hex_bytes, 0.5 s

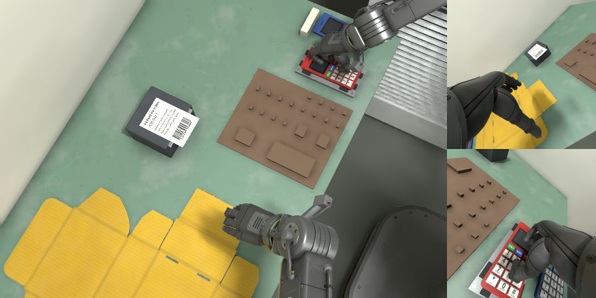R 143 1188 568, 8 98 -19, -87 16 47, 24, tips 13 13 91, 14 63 88, 5 36 62, -8 34 55, -17 33 50. L -29 998 167, 0 100 0, 88 0 -48, 81, tips 13 10 103, 18 -89 104, 3 -90 105, -11 -90 102, -24 -88 86. Camera 2010, -9 95 30, 100 9 0

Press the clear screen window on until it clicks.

8227DE6D37E77F18009CA7F97D98077F086180F8008008008008008008008008007FF7FB803800800800000800800800800800800800800800800800800800800800
